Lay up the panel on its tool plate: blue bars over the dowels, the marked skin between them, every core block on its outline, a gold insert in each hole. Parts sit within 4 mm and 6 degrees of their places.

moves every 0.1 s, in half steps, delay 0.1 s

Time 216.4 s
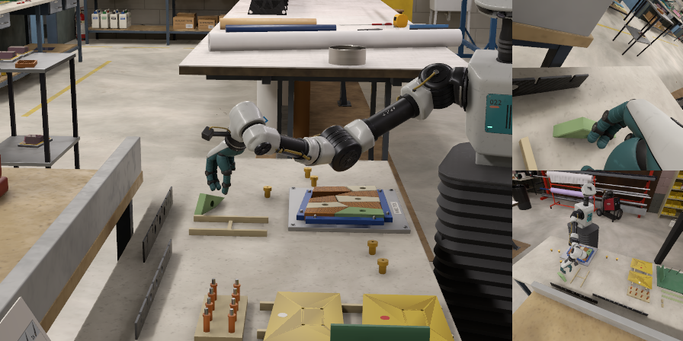C516 R479658760500600500443500582026t515524624i524565625m506565626r490540566l479539559e558635782

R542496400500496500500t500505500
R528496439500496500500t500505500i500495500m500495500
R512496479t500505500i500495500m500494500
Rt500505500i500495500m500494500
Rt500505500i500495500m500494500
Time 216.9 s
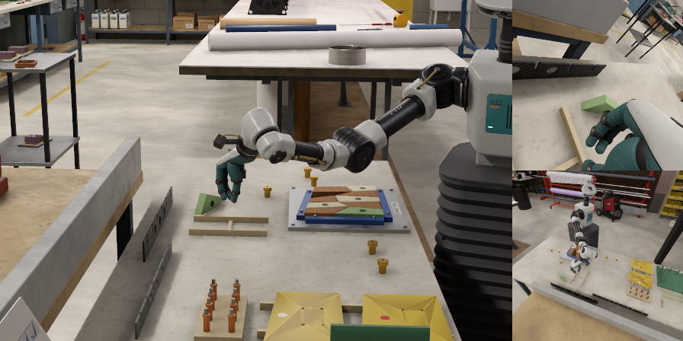C516 R484658747500600500441500581010t515532624i524557626m506556626r490540566l479539559e562633771

Rt500505500i500494500m500494500
Rt500505500i500495500
R502500513501504502500t499500500i499505500m500506500
R496510539503512508500i500508500
R489518568504520512500t500498500i500507500
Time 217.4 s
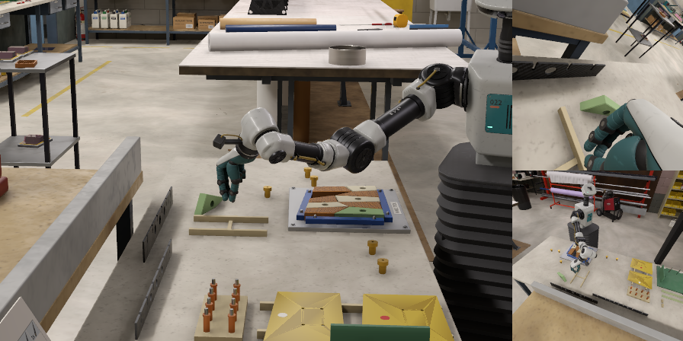C516 R483659750498600501444498583006t515536624i524557626m506556626r490540566l479539559e562634773

R486526588504524517500m500503500
R485526586505524514500
R485526576504518509500
R484520558502510506500
R483516541
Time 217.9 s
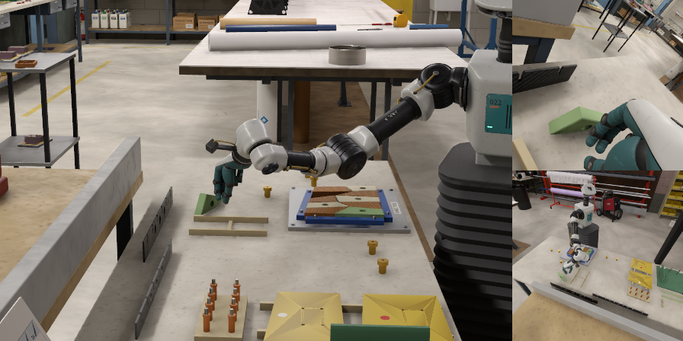C516 R479665767489599505458491590009t515535624i524559626m506559626r490540566l479539559e559641785

R482506527
R483496517
R485488513
R484486511
R484486511
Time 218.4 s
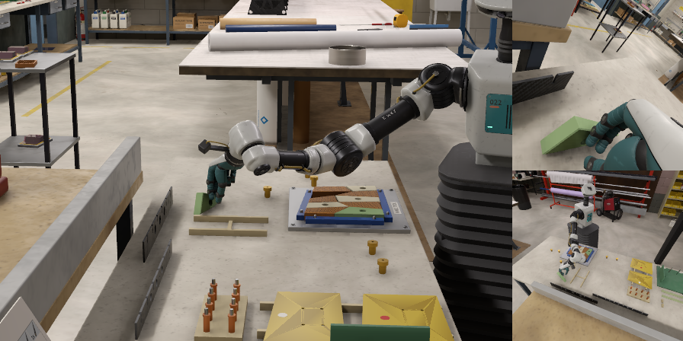C516 R474666773489599505459490591009t515535624i524559626m506559626r490540566l479539559e557640790

R482488510
R484488509
R487488509
R488484511500494500500t500490500i500509500m500510500
R488482511499484496500t500478500i499517500m500522500
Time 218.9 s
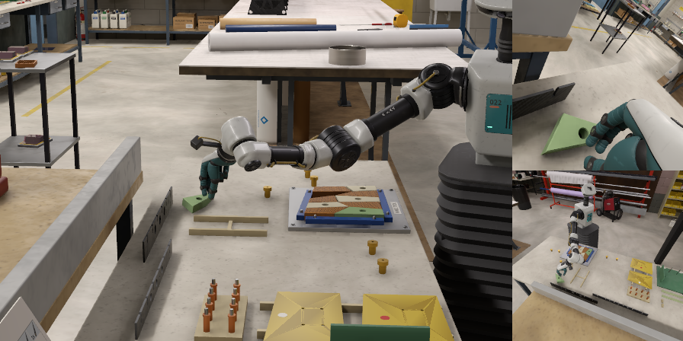C516 R469664775489599505459490591010t515535624i524560626m506560626r490540566l479539559e555636788

R486482512498472494500t500477500i499519500m500522500
R485484510497464492500i500515500
R485488513499460491500
R482490513499458491500
R482490513499458491500
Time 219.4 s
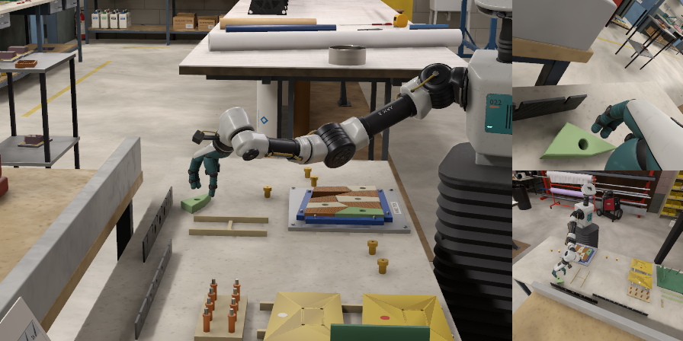C516 R464662778495600502433495574057t515510625i524582626m507583626r490540566l479539559e553636798

R484490511497462492500
R488490511497470492500
hold
hold
hold
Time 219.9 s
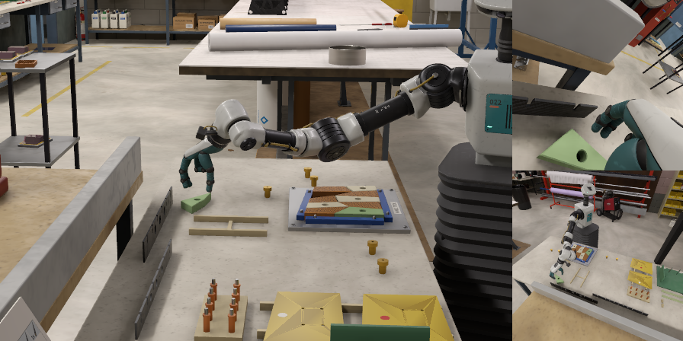C516 R462661779500600500419500559058t515510625i524582626m507583626r490540566l479539559e551634804

R503496500
R501498502
R496514505500496500500
R491534509500494500500
R494546509
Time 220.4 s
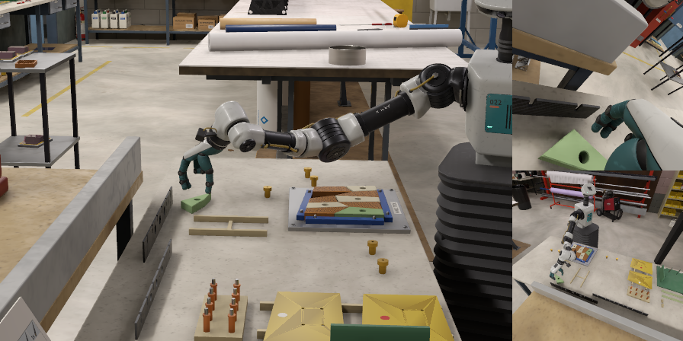C516 R460664780500600500418500557058t515510625i524582626m507583626r490540566l479539559e551635804

R499542506
R504526502
R504508502
hold
Rt500507500i500496500m500495500
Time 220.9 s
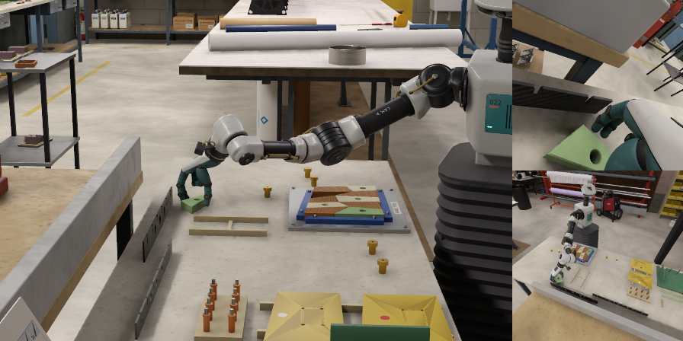C516 R460671780500600500418500557058t515510625i524582626m507583626r490540566l479539559e552637804

hold
R503496500t500506500i500495500m500494500
Rt500504500i500494500m500494500
Rt500504500i500494500m500494500
Rt500504500i500494500m500494500
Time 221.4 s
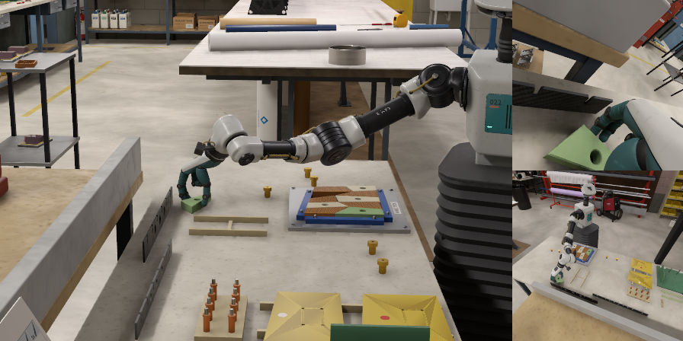C516 R460671780500600500418500557041t515518625i524575626m506574626r490540566l479539559e552637804

Rt500499500i500498500m500494500
Rm500494500
Rt500502499i500497499m500499499
Rr500500499
Rl500500499
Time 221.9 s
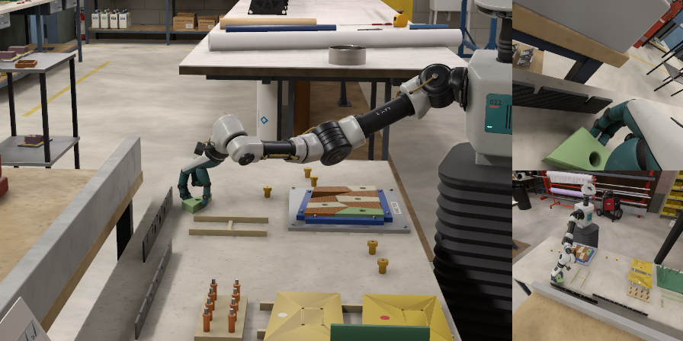C516 R460671780500600500418500557039t515517624i524572625m507570625r490540566l479539559e552637804

Rt500503500
hold
Rr500501499
hold
hold
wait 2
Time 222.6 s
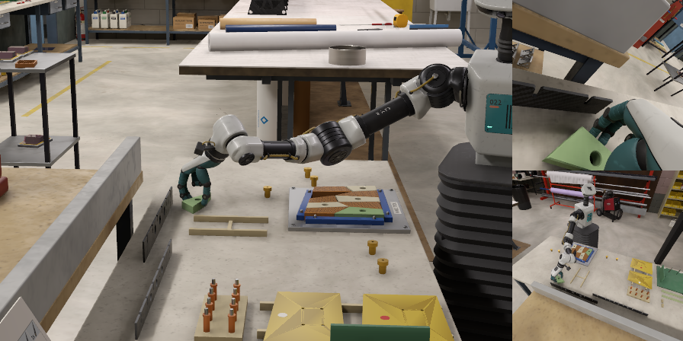C516 R460671780500600500418500557038t515518624i524572625m507570625r490541564l479539558e552637804

R506494505
hold
R505494507
hold
hold
R506492501
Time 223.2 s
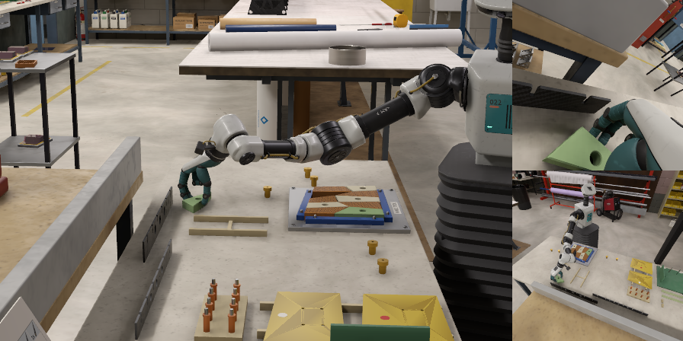C516 R460670781500600500418500557038t515518624i524572625m507570625r490541564l479539558e552637805

R504478499
R507460495
R520444473501504502500
R536438448500510500500
R550450421500514500500
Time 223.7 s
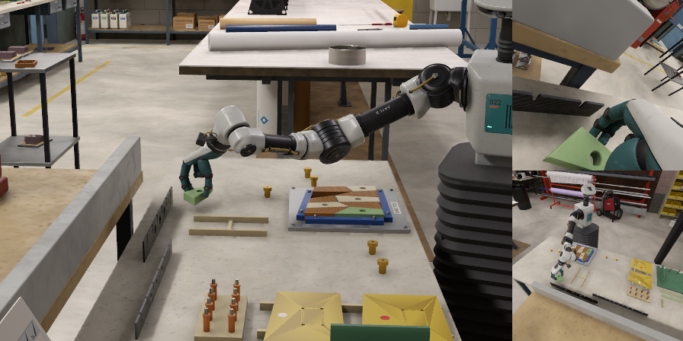C516 R463662776500600500419500559038t515518624i524572625m507570625r490541564l479539558e552635801

R556468409500516500500
R560486404500516500500
R560490404500516500500
R561494406500516500500
R562496403500518500500
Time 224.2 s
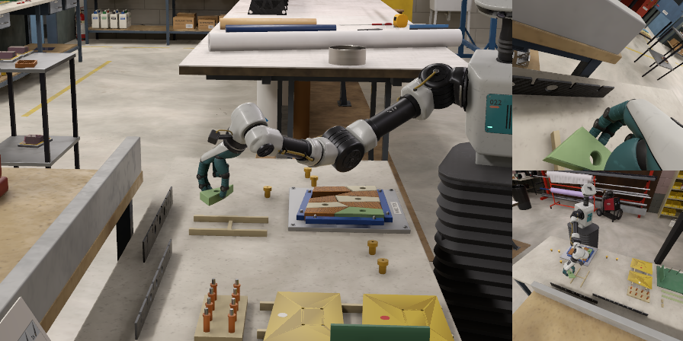C516 R477657752500600500428500570038t515518624i524572625m507570625r490541564l479539558e559635778

R560496404500518500500
R560496404500516500500
R553496419500514500500
R543496436500510500500t501502500
R524494464500506500500
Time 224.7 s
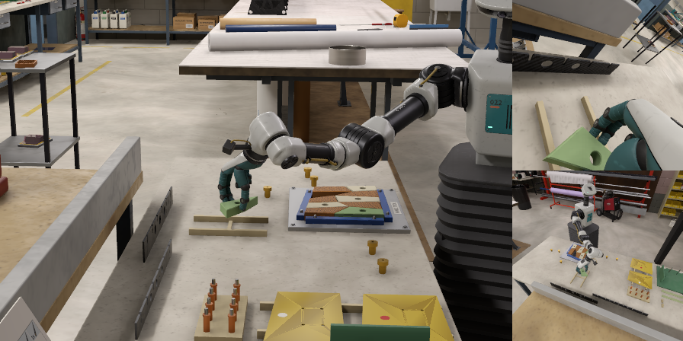C516 R489657730500600500438499579038t515518624i524572625m507570625r490541564l479539558e568626759

R511496488
R504496502
hold
hold
B499503498
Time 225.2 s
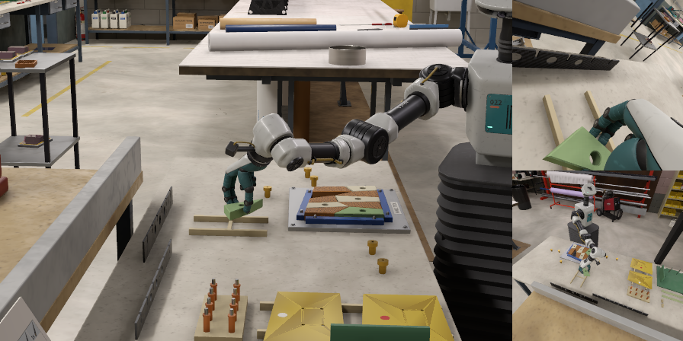C516 R490658728500600500439500579038t515519625i524572625m507570625r490541564l479539558e569624757

B497510492
B495521483
B492533473
B489544464
B487553457
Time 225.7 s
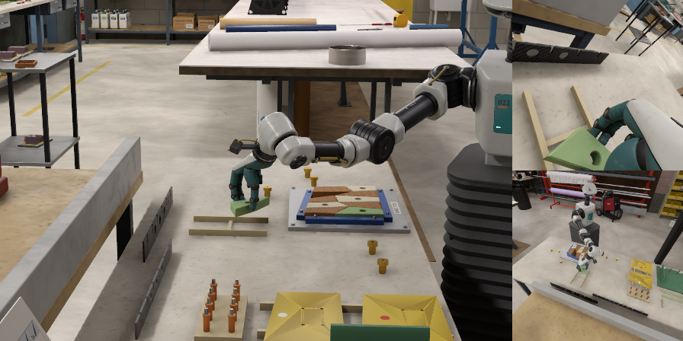C516 R497658739500600500444500583038t515519625i524572625m507570625r490541564l479539558e578625763

B486561452
B485565449
B485569445
B485569444
B486566446
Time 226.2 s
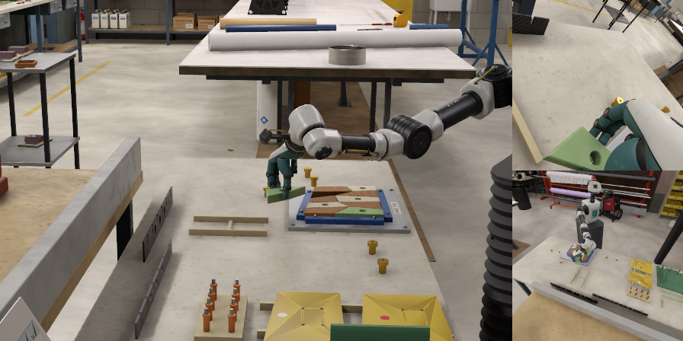C516 R519657763500600500459500591038t515519625i524572625m507570625r490541564l479539558e599624772

B486564448
B487558453
B488549461
B490541467
B492530475
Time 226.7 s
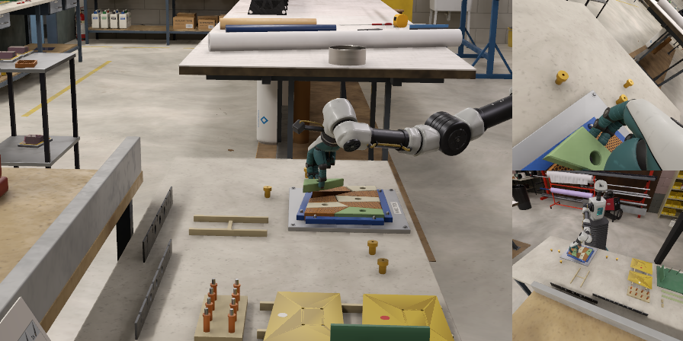C516 R545657784500600500475500597038t515519625i524572625m507570625r490541564l479539558e628624779

B495518485
hold
hold
hold
hold
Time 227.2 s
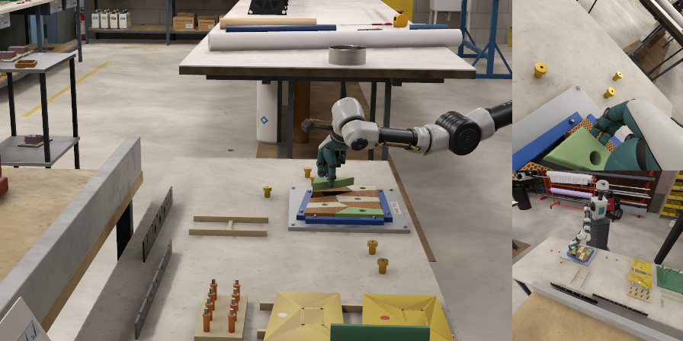C516 R548658787500600500478500598038t515519625i524572625m507570625r490541564l479539558e632624780

hold
hold
hold
hold
hold
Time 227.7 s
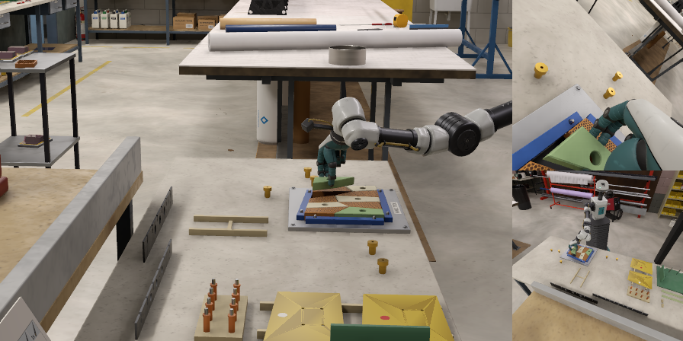C516 R548657786500600500478500598038t515519625i524572625m507570625r490541564l479539558e632624780

hold
R500502497498502501500t500502500
R497510495498504501500
R498516494
R500516497
R504516499
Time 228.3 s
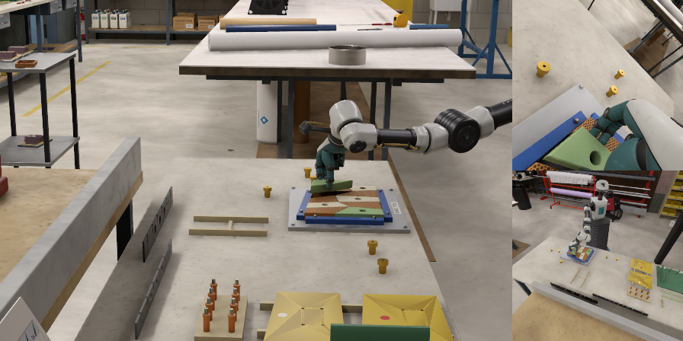C516 R547660786500600500480500598037t515519625i524572625m507570625r490541564l479539558e631622779

R506516501t500501500
R506510501i500499500
Rt500499500i500501500m500501500
Rt500497500i500504500m500504500
Rt500494500i500506500m500506500
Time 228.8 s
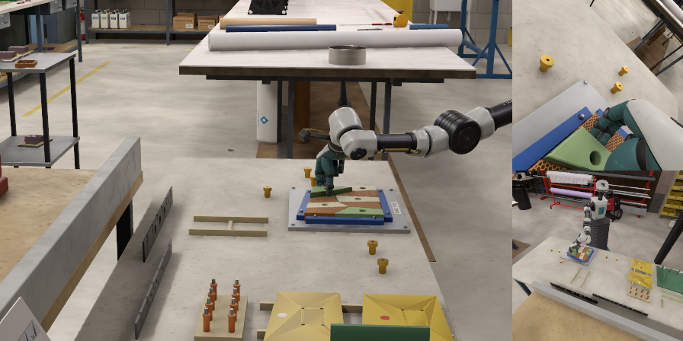C516 R547664786500600500480500598039t515518625i524573625m507571625r490541564l479539558e632622779

R506496501t500496500i500506500m500507500r500500501l500500501
Rt500498500
hold
Rt500501500r500500501
hold
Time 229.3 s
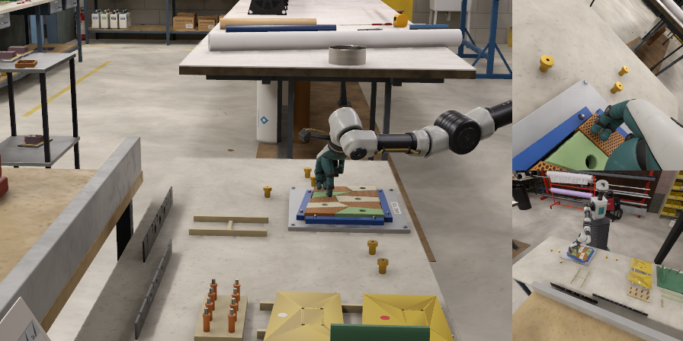C516 R547664786500600500480500598049t515514625i524579625m507579625r490541566l478539559e632623779

hold
R504476512
R500460532500496500500
R495462567500492500500
R493482598500488500500t500505500i499495500m500495500
R489494617500488500500
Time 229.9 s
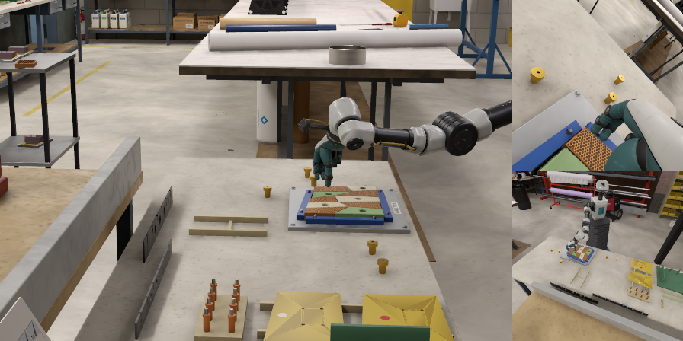C516 R546659797500600500475500597047t515516625i524578625m507578625r490541566l478539559e631627787

R488496618500486500500t500505500i500495500
R490494615500486500500t500502499i500499500m499500500
R490494615500486500500m499500500r500500499
R488496616500486500500t500501500i500499500r500499500
R488496616501486502500m500499500r500500499l500500499
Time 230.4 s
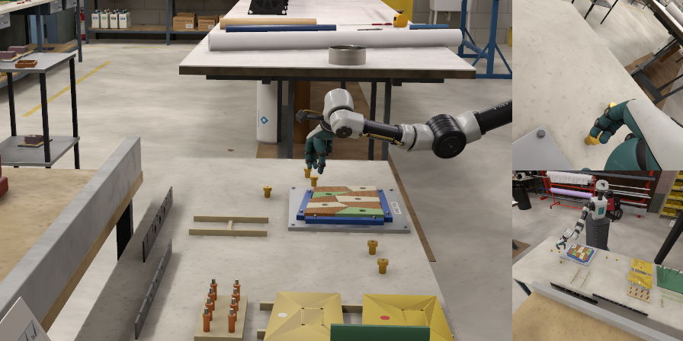C516 R542659823500600499465501594039t515520624i524574625m506574625r490541565l478539559e630631804

R489496617501486502500
R490494612501488502500m501500500r500500501l501500500
R491494599500490500500t500501500i500499500r499500500
R495496579500490500500m500499500r500500501l500500501
R499496547
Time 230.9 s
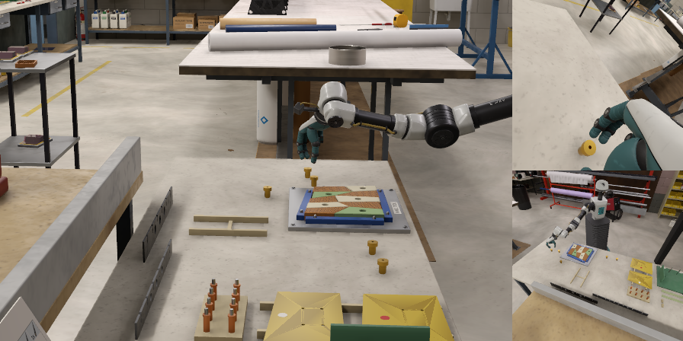C516 R539659852501600500454501589037t515521625i524572625m506574625r490540566l479539559e630627824

R503496518501498502500
hold
hold
hold
hold
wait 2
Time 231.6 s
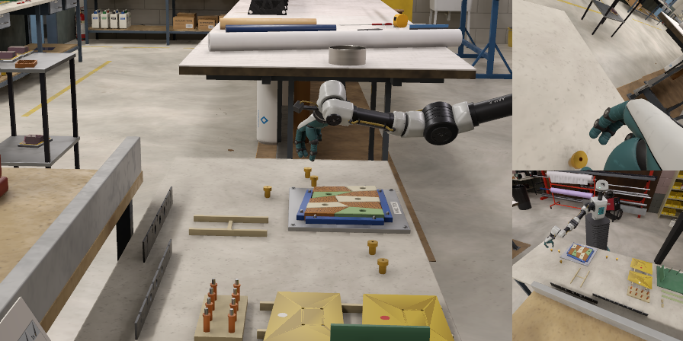C516 R539659855500600500453500588036t515522624i524572625m506573625r490540566l478539560e630627825

R506496498
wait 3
R508518501
R511538502500498500500
R510546503
R506536501
R506520498
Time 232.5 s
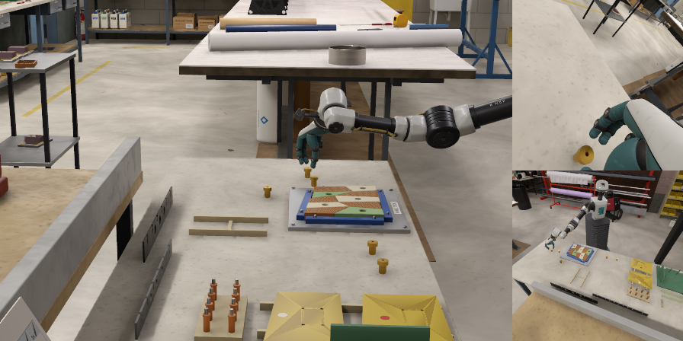C516 R539665855500600500452500588036t515522624i524572625m506573625r490540566l478539560e632630827

hold
hold
Rt500505500i500495500m500496500
R506496501
Rt500505500i500495500m500496500
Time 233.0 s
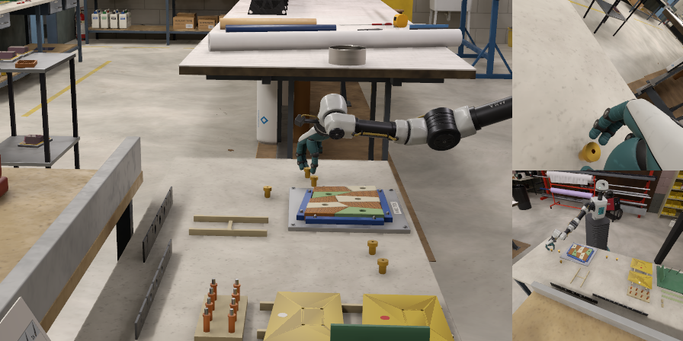C516 R539668855500600500452500588031t515524625i524570625m506571625r490540566l478539560e632631826

Rt500505500i500495500m500496500
Rt499504500i500495500m500496500
Rt499504500i500495500m500496500
Rt500499500i500499500m500496500
Rt500499500m500496501
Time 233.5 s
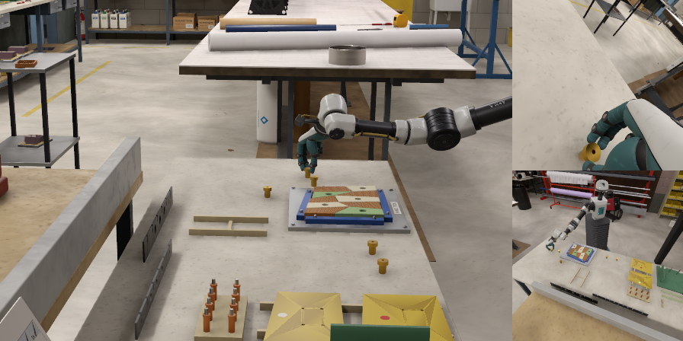C516 R539668855500600500452500588020t515529625i524564626m506564625r490540566l478539560e632631826

Rm500496500
Rm500495500
Rt501503499i500498499m500499499
R504496499r500500499l501500499
Rt500504499i500498500
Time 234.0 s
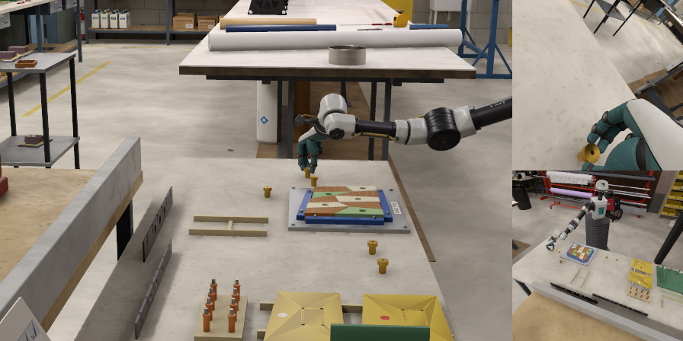C516 R539668855500600500452500588019t515528624i524563625m506561625r490540566l479539559e632631826

hold
Rr500500499
hold
hold
R504478499
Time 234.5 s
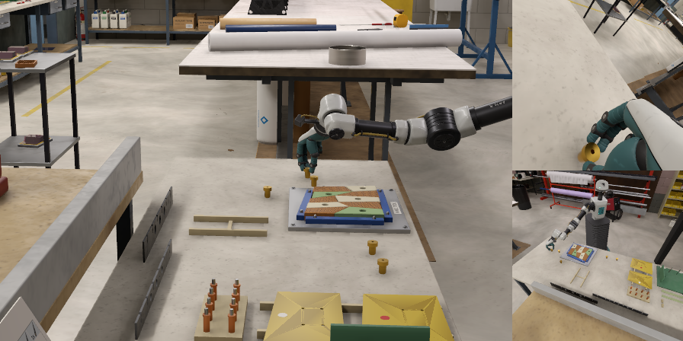C516 R539668855500600500452500588019t514529624i524563626m506561625r490540565l479539559e632631826

R507458495498496501500
R510438473500482503500
R515434448500466500500
R518446424500452500500
R518464411500442500500
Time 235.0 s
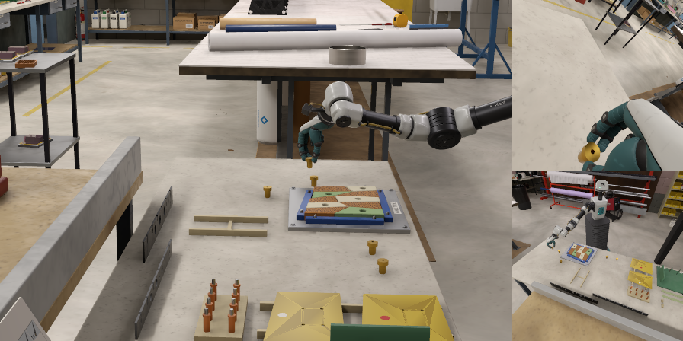C516 R541656846500600500436500577018t514529624i524563626m506561625r490540565l479539559e635632833

R519482406500438500500
R520490403499438498500
R520494403497438500500
R520496403497438500500
R518496404497438500500
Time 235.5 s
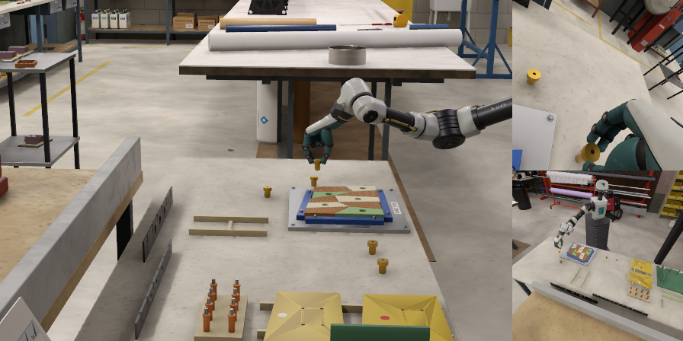C516 R545655822500600500406500534018t514529624i524563626m506561625r490540565l479539559e640635841

R517496405498438501500
R517496405498438501500
R519496406500438500500
R518496404499438498500
R517496405499440498500
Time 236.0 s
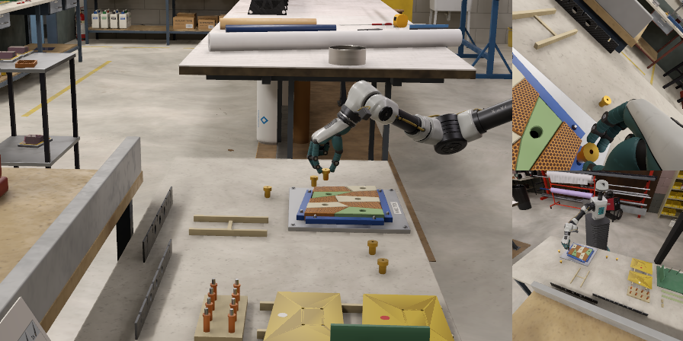C516 R549655798500600500402500481018t514529624i524564626m506561625r490540565l479539559e639638835

R516496418498448501500
R514496436498458501500
R509496464498474501500
R505494487
hold
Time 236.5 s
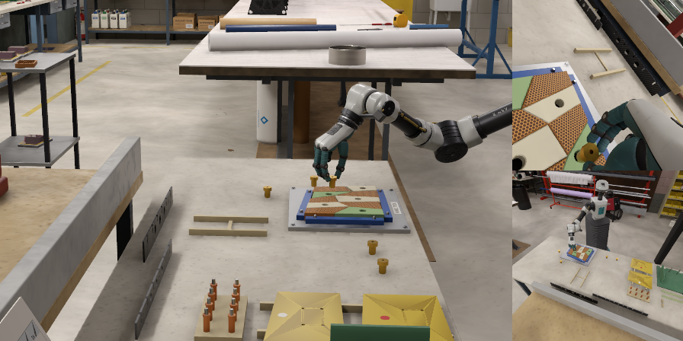C516 R551655785500600500412500452018t514529624i524564626m506561625r490540565l479539559e638640827

hold
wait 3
R501496502
hold
R500496500
hold
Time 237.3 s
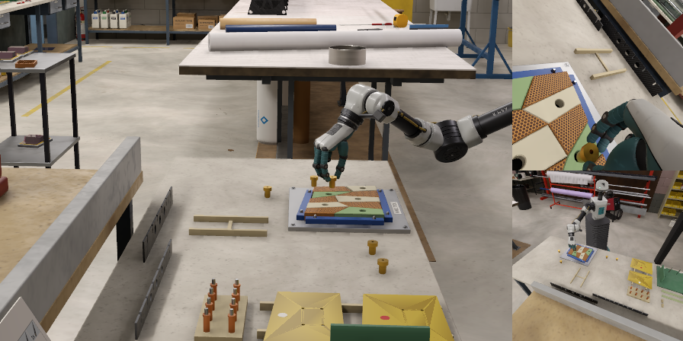C516 R550655785500600499412500452018t514529624i524564626m506561625r490540565l479539559e638640827

hold
hold
R497508502502502499500
R491520504503504500500
R491524501
R497520502
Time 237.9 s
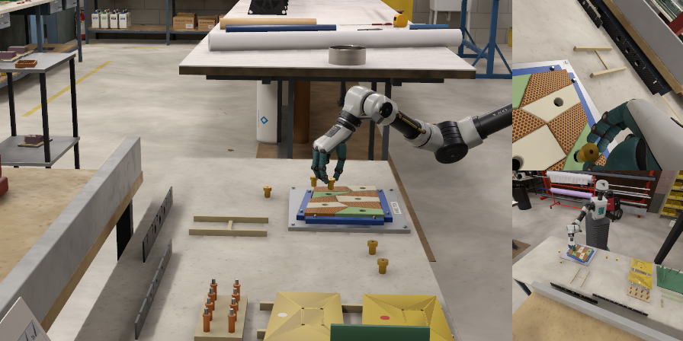C516 R549657785501600500412501453018t514529624i524564626m506561625r490540565l479539559e637641825

R503518500
R503516500
R500514500
R497512502t501502500
R498508504t500501500i500499500
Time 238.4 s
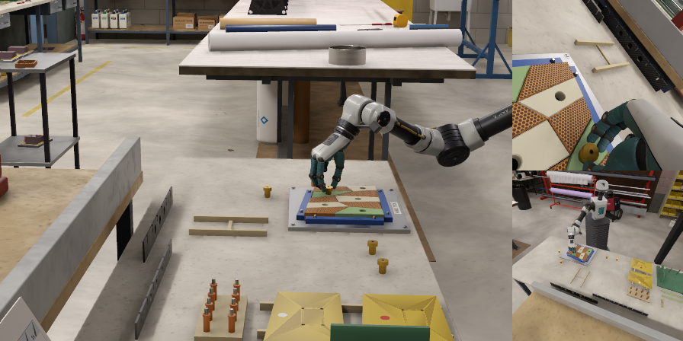C516 R548663785500600501411500454018t514529624i524564626m506561625r490540565l479539559e639643825

Rt500499500i500501500m500501500
R503496500t500497500i500503500m500504500
Rt500495500i500506500m500506500
Rt500495500i500507500m500508501r500500501
Ri500504500l500500501
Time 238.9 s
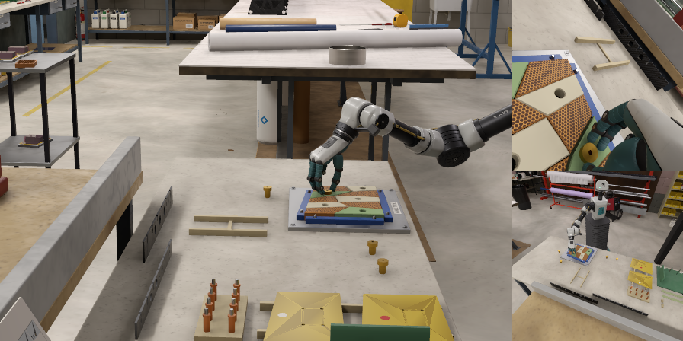C516 R547664786500600501411500454027t514525624i524568626m506566625r490540565l479539559e639643825

Rt501499500m500503500
hold
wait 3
R502476510500506500500
R500460524500514500500
R495462552498534501500
